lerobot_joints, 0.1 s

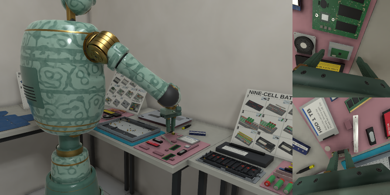R joints 43 40 -57 91 85 -104 -5, 453 -259 43, 1 -1 -100, -98 20 -1, 21. L joints 63 64 -91 101 90 -76 64, 397 356 52, 0 0 -100, 0 100 0, 101. Torso joints 398. Base. Camera -538 -1045 506, 70 68 -22, 70 -71 1
{"right_j1.pos": 43.2, "right_j2.pos": 40.3, "right_j3.pos": -57.0, "right_j4.pos": 90.7, "right_j5.pos": 85.1, "right_j6.pos": -103.7, "right_j7.pos": -5.2, "right_grip.pos": 19, "left_j1.pos": 62.9, "left_j2.pos": 63.6, "left_j3.pos": -90.8, "left_j4.pos": 101.2, "left_j5.pos": 90.3, "left_j6.pos": -76.2, "left_j7.pos": 63.9, "left_grip.pos": 92, "t1.pos": 398.2, "forward.pos": 0.0, "left.pos": 0.0, "turn_left.pos": 0.0}

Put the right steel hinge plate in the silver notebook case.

{"right_j1.pos": 45.2, "right_j2.pos": 40.3, "right_j3.pos": -57.7, "right_j4.pos": 93.1, "right_j5.pos": 88.5, "right_j6.pos": -107.2, "right_j7.pos": -10.5, "right_grip.pos": 0, "left_j1.pos": 62.9, "left_j2.pos": 63.6, "left_j3.pos": -90.8, "left_j4.pos": 101.1, "left_j5.pos": 90.3, "left_j6.pos": -76.3, "left_j7.pos": 63.9, "left_grip.pos": 92, "t1.pos": 398.3, "forward.pos": 0.0, "left.pos": 0.0, "turn_left.pos": 0.0}
